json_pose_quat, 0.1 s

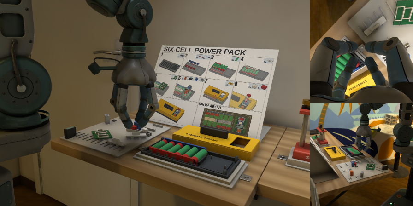R 383 -275 887, 0 0 -100, 97 -24 0, 28, tips 0 -24 157, 23 0 157, 0 24 157, -23 0 157. Base. Camera -248 -485 1095, 94 23 -24, 24 -97 2
{"arm": {"position": [0.383, -0.275, 0.887], "rotation": [0.000, 0.788, 0.616, 0.000], "gripper": 0.028, "thumb": [0.000, -0.024, 0.157], "index": [0.023, 0.000, 0.157], "middle": [0.000, 0.024, 0.157], "ring": [-0.023, 0.000, 0.157]}, "base": [0.000, 0.000, 0.000]}

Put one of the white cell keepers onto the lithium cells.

{"arm": {"position": [0.386, -0.252, 0.886], "rotation": [0.000, 0.886, 0.464, 0.000], "thumb": [0.000, -0.023, 0.157], "ring": [-0.024, 0.000, 0.157]}}
